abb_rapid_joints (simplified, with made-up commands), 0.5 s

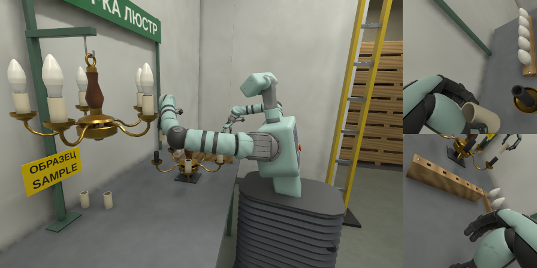R joints 75 110 -72 97 161 -70 -50, 462 -440 121, 0 0 -100, 50 87 0, 46, tips 13 10 105, 20 68 105, 5 68 106. L joints 97 47 -47 79 102 -96 48, 656 102 233, 1 2 -100, -86 50 0, 24, tips 13 -20 104, 20 -56 105, 5 -57 105. Torso joints 154. Base. Camera -30 991 498, 43 -87 -24, -89 -45 2
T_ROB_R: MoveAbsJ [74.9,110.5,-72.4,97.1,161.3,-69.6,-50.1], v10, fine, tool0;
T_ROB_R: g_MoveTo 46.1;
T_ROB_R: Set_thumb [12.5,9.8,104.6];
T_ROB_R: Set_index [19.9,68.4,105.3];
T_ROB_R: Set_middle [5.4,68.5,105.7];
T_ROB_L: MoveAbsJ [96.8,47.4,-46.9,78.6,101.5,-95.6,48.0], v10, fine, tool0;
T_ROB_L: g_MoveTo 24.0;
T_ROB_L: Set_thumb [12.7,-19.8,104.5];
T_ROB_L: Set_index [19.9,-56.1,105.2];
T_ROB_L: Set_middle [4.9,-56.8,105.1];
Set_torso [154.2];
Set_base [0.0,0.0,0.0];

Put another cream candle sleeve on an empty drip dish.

T_ROB_R: MoveAbsJ [74.9,110.5,-72.3,97.2,161.3,-69.6,-50.0], v10, fine, tool0;
T_ROB_R: g_MoveTo 46.3;
T_ROB_R: Set_thumb [12.2,9.0,104.6];
T_ROB_R: Set_index [19.7,68.4,105.3];
T_ROB_L: MoveAbsJ [100.2,40.7,-50.8,80.2,98.0,-95.9,57.1], v150, fine, tool0;
T_ROB_L: g_MoveTo 9.0;
T_ROB_L: Set_thumb [13.7,-28.1,102.5];
T_ROB_L: Set_index [19.7,-52.4,104.4];
T_ROB_L: Set_middle [5.5,-52.4,103.8];
Set_base [0.0,-0.1,0.0];
